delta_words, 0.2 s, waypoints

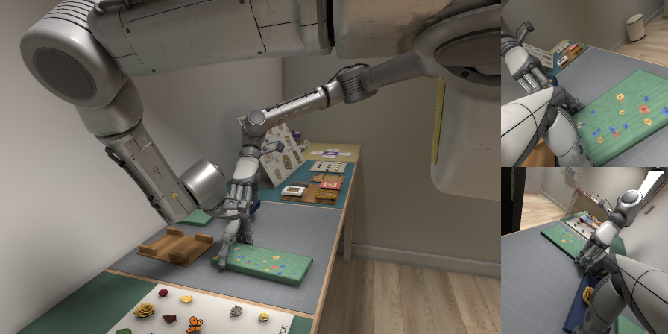R -15 366 877, 2 100 -1, -35 0 -94, 104, tips 9 -10 132, 25 113 134, 7 113 134, -11 113 131. L -48 406 699, -2 100 -4, -42 -5 -91, 104, tips 9 11 132, 25 -110 135, 7 -110 135, -11 -110 132. Camera 426, -1 27 96, 100 4 0

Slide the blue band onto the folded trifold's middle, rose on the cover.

R right 42 up 3 near 27 tipnear 2 cw 1 tipright 3 close 11t498501499i499490503m500493501r500498501 L down 1 tipaway 0 close 14t494487502i500503501m500503500r500503501
